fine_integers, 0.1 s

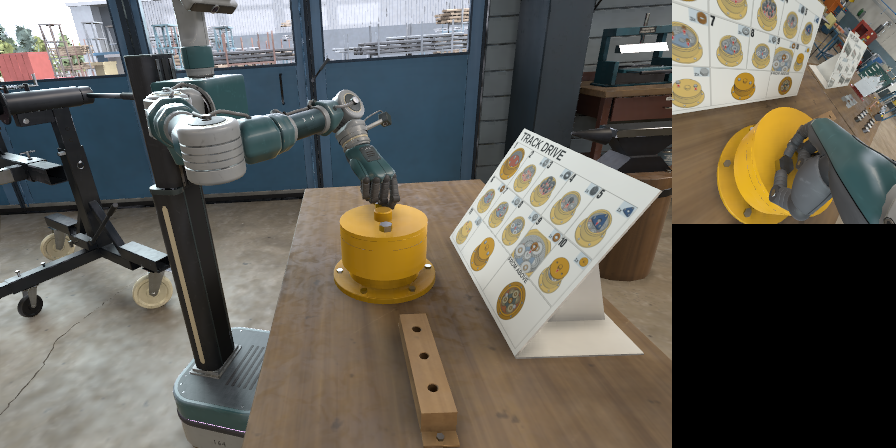R 541 -171 132, 0 0 -100, 75 -67 0, 8, tips 18 31 107, 18 63 108, 7 44 64, -9 41 57, -22 41 52. Base. Camera 687 -963 453, -27 87 -40, 96 27 -6
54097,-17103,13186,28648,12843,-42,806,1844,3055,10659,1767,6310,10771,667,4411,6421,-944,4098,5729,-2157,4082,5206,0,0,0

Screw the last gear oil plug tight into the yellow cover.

54104,-17138,13020,28804,12368,-113,854,1882,2906,10658,1901,6362,10770,666,4412,6515,-949,4041,5876,-2152,3973,5339,9,7,5
